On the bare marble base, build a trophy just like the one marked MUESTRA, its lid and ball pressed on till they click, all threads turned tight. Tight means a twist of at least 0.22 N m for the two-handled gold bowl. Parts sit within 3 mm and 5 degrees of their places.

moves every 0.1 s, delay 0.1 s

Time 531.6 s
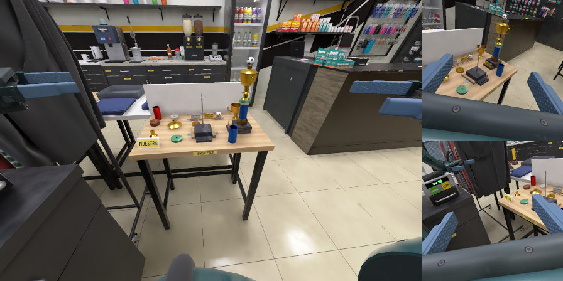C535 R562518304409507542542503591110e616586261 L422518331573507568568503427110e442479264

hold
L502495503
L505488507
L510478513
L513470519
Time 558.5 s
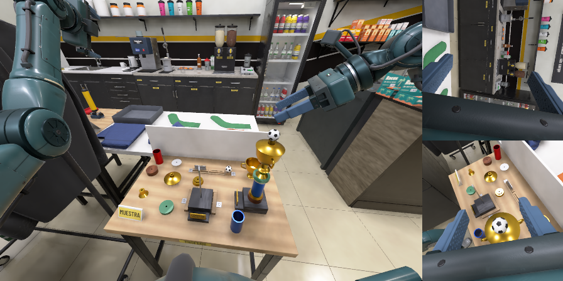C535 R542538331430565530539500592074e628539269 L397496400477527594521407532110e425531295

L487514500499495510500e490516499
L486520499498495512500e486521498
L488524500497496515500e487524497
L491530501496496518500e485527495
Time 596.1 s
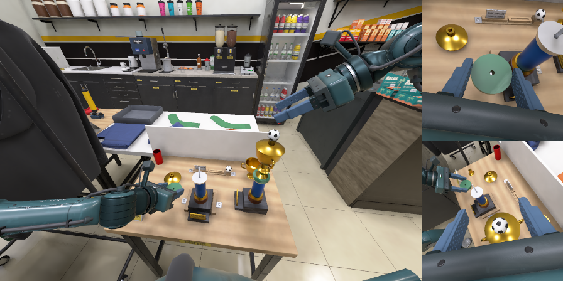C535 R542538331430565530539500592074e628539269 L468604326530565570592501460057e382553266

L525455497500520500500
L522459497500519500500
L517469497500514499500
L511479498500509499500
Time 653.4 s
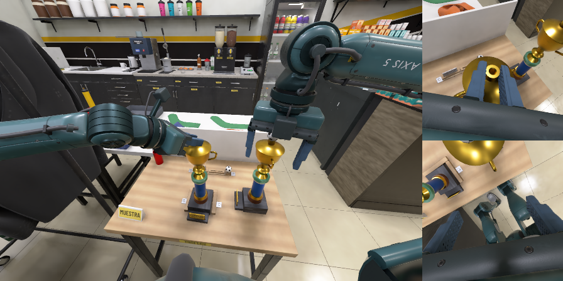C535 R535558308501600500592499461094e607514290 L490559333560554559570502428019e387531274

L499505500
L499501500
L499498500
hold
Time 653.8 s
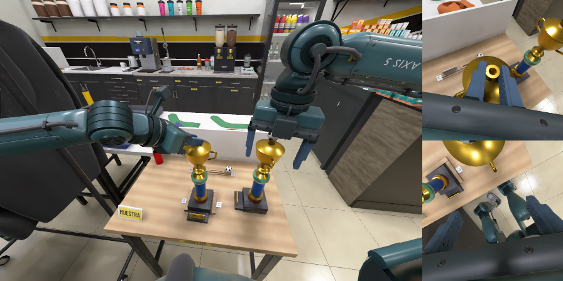C535 R535558308501600500592499461094e607514290 L490559332559556558570501428019e388530273

hold
hold
L500500500500500500517
hold
hold
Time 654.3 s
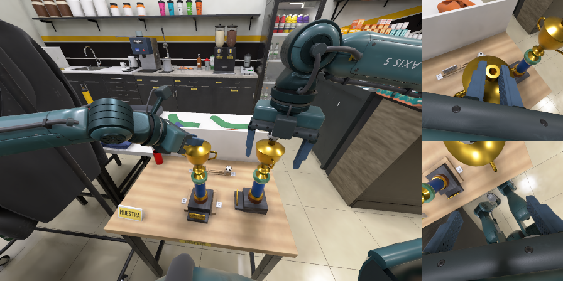C535 R535558308501600500592499461094e607514290 L490559332559557558570501428021e388530274

hold
hold
hold
hold
R504499510503498501500 L494494494
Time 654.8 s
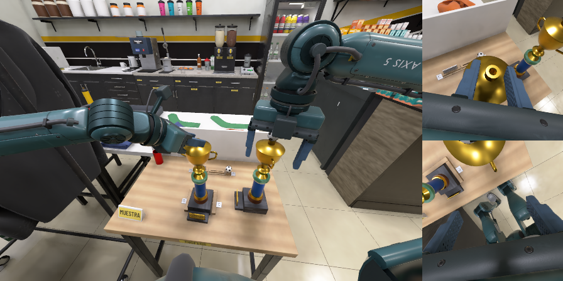C535 R535558308501600500592499461094e607514290 L490559332558557558570501428036e388530274

R508498522505494502495 L487487488
R513496535508491503500 L477481485500499500500
R516495545510488504495e511509493 L468482485500497500500
R518496551512486505500e511510492 L457488490500495500500
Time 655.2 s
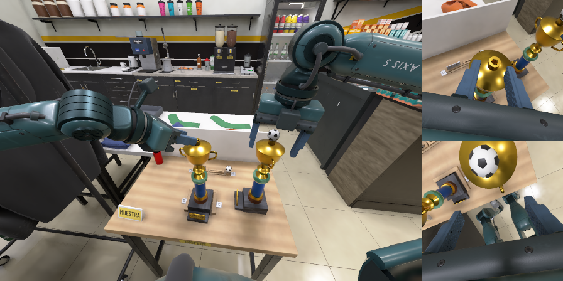C535 R539557319497600508595505470085e610516289 L483553327558557559571501429036e384528268

R518499552513484505496e511513493 L450495494500493500500e474503458
R516508552514482505500e512518494 L447499497500492500500
R514516551516480506495e512520493 L447500498500492500500
R511525547517478506500e514524491 L450501498499492500500
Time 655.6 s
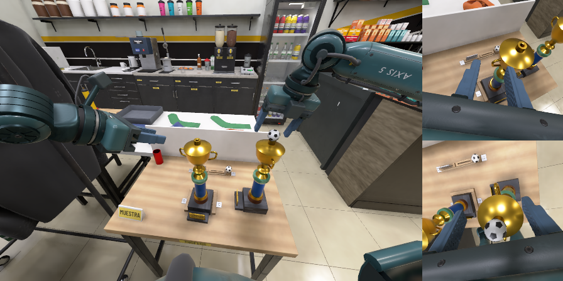C535 R547559343483595526598517500076e615524285 L459551325551556565578501438036e371531246

R508532543518476506496e513524491 L454500498499493501500
R507537540518477506500 L465500499500494501500
R507539538517478506495 L477500500500496500500
R505541536517479505500 L489501500
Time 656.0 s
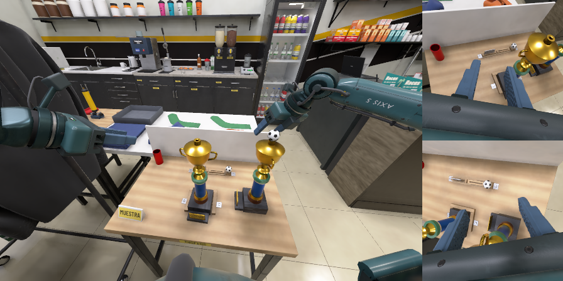C535 R549572358467587537592521533068e619532283 L445551324545557569583501445036e367534236

R502542532516479505497 L496500500
R496544525516478505500
R488546518515477505497
R478547509513477505500
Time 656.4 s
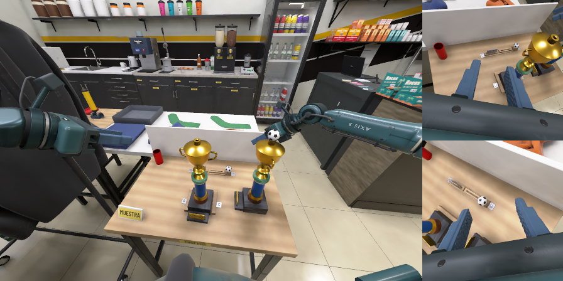C535 R549590369448575541575516564061e619540284 L443551324545557569584501445036e367534233

R471546502512477505497
R468545497511478505500
R468543496511478504500
R470541495510480504500
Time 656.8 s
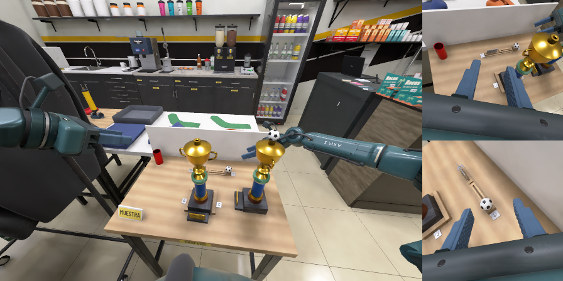C535 R537609370431564532549509587058e614552289 L443551324545557569584501445036e367534234

R473537495509482504500
R480529497506488502500e482522510
R486519500503494501497
R493509501
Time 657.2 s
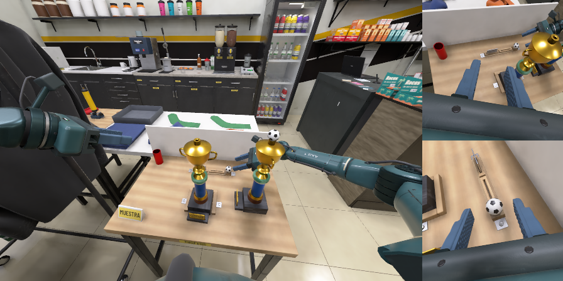C535 R527623368422558522528501596058e606565294 L443551324545557569584501445036e367534234

L500500500
hold
hold
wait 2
R495507502
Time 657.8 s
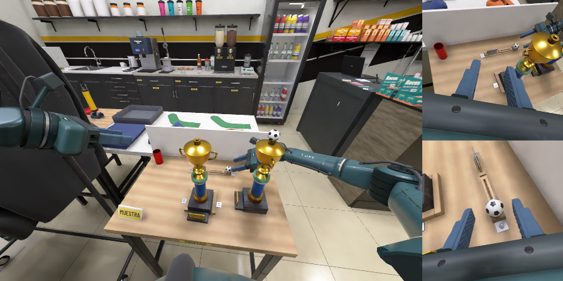C535 R526624369422558522527501596055e604566295 L443551324545557569584501445036e367534234

R490515503
R487518503
R490515503
R491512503 L500500500
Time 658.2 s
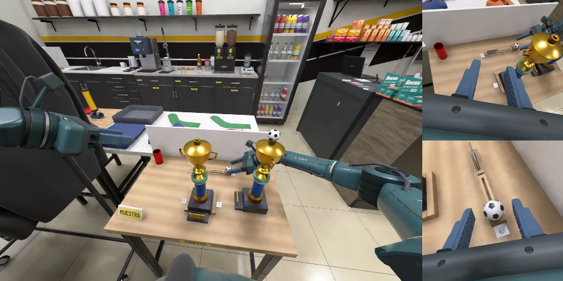C535 R522630370422558522527501596055e601569297 L443551324545557569584501445036e367534234

R493509502
R496506501
hold
hold
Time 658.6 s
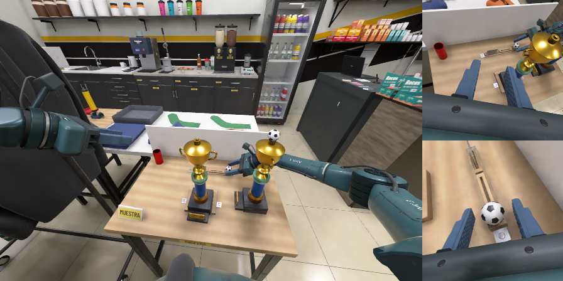C535 R520633370422558522527501596055e597572298 L443551324545557569584501445036e367534234

R500499500500500500465
hold
R500500500
hold
hold
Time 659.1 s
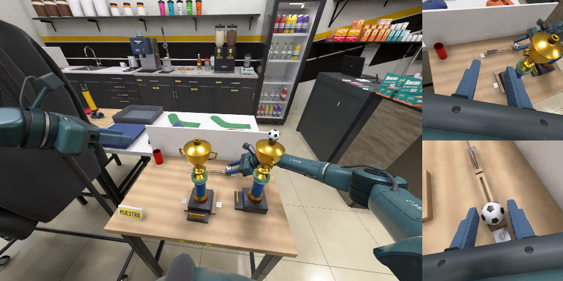C535 R520633370422558522527500596038e597572298 L443551324545557569584501445036e367534234

hold
hold
hold
R500489500
R499478500
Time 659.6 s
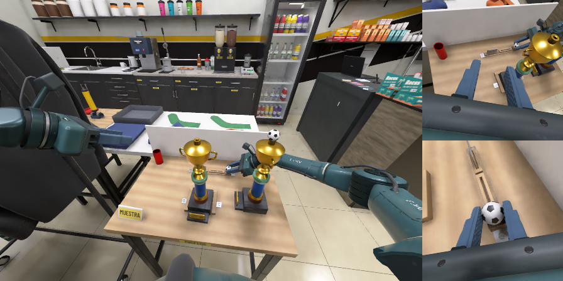C535 R520633370422558522527501596030e597572298 L443551324545557569584501445036e367534234

R495468501501499500500
R490463501500498500500
R482457501500496500500
R478454500500494500500
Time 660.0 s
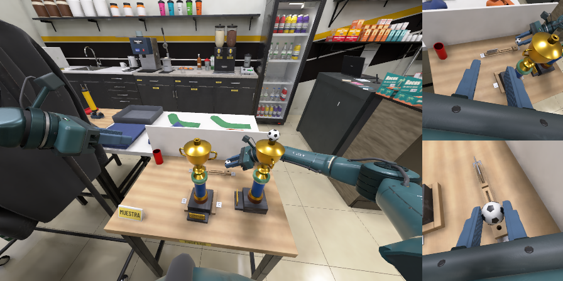C535 R517619371421558521526500597030e600563300 L443551324545557569584501445036e367534234

R476453494500490500500e493476512
R476453489500487500500
R477454483500482500500
R479455478500480500500
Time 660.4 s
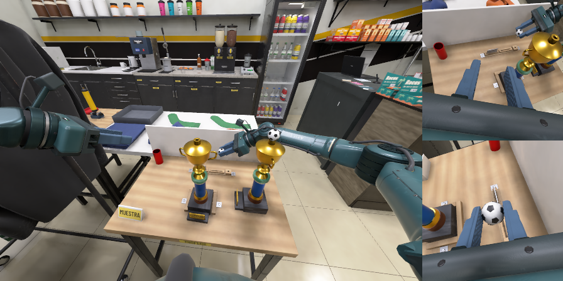C535 R507599368419558509511500599030e596554304 L443551324545557569584501445036e367534234

R480456475500482500500
R480456475500487500500
R478456477500495500500
R478457480500503500500
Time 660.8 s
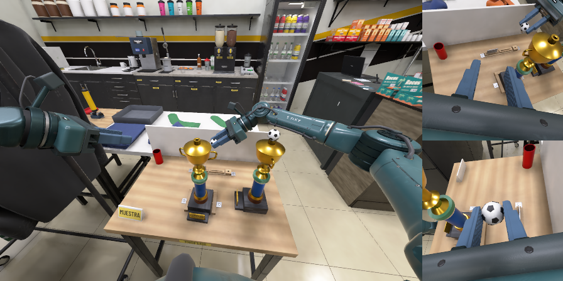C535 R500583359419559491489500599030e594549307 L443551324545557569584501445036e367534234

R478457481500510501500
R478458479499514501500e509469494
R479462474499514500500
R481466469500511500500
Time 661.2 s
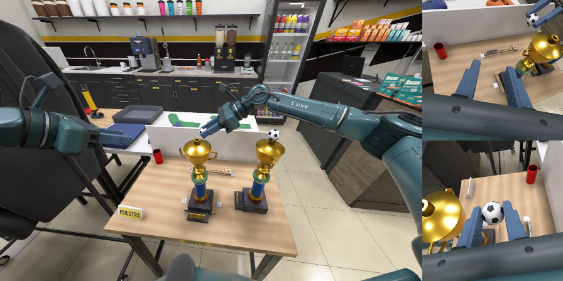C535 R491565350419558500501500600030e596539306 L443551324545557569584501445036e367534234

R484473464500506500500
R487479463
R491487470
R494492479500499501500
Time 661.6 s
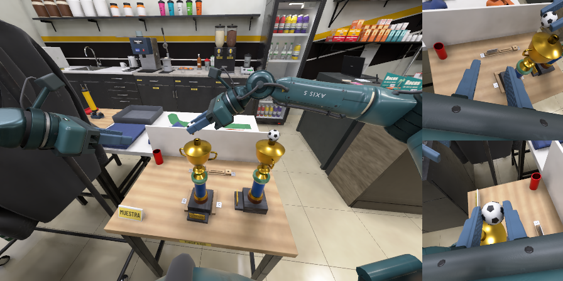C535 R484553336419559509511500599030e598527303 L443551324545557569584501445036e367534234

R497496490
hold
R500500500
hold
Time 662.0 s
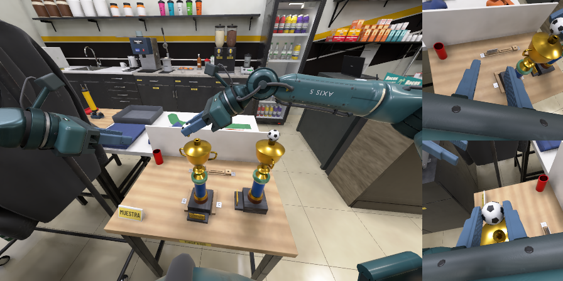C535 R482551331419558509510500599030e598526302 L443551324545557569584501445036e367534234

R502500500
R510501499
R518502498
R516505498
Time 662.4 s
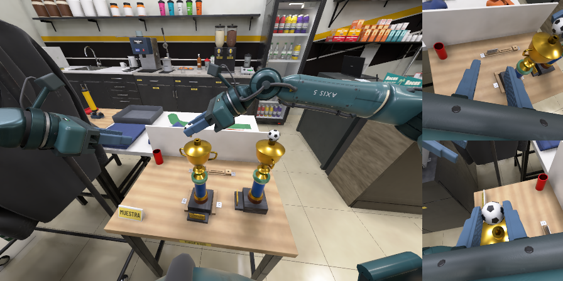C535 R485551330419558509511500599030e600526301 L443551324545557569584501445036e367534234

R508507499
R502509500
R500509500
R500509500
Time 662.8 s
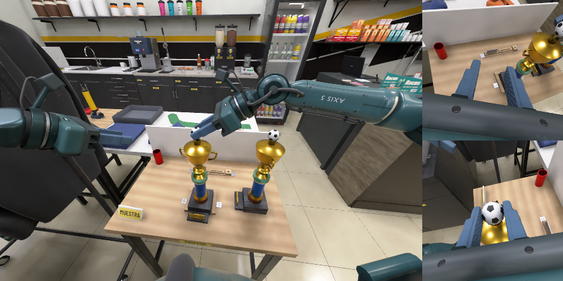C535 R488554330419558509510500599030e603529299 L443551324545557569584501445036e367534234

R500512500499500499500
R500510501
R500514500
hold
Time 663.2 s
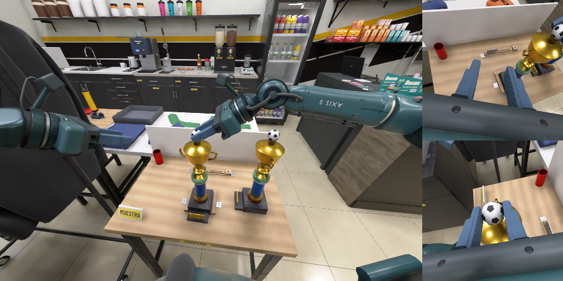C535 R488556330418556509510499599030e604530300 L443551324545557569584501445036e367534234

hold
hold
R500509501
R500505501
R500501501
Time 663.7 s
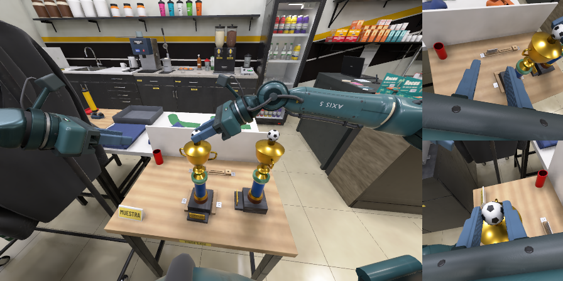C535 R488556330418556509510500599030e604530299 L443551324545557569584501445036e367534234

R500498501
hold
hold
R500499500
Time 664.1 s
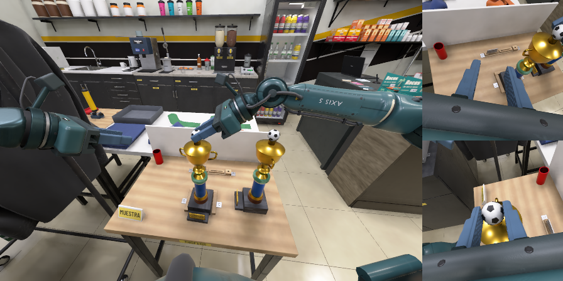C535 R488556330419558508510501599030e603530299 L443551324545557569584501445036e367534234

R500500501501500500518
hold
hold
R500501499
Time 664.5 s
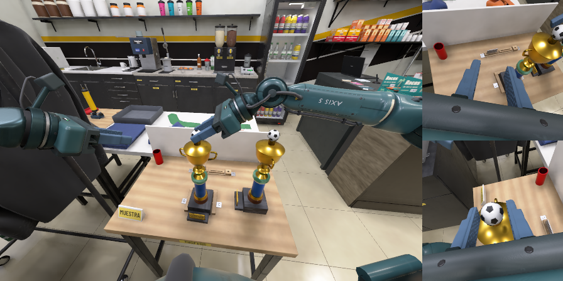C535 R488556330419558508510500599044e603530300 L443551324545557569584501445036e367534234

hold
hold
hold
R509493499e508496493
R519484498
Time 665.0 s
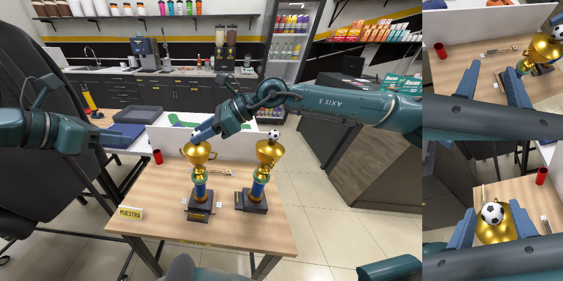C535 R488556330419558508510500599048e604529299 L443551324545557569584501445036e367534234

R529475497
R534470496
R537468496
R537469496
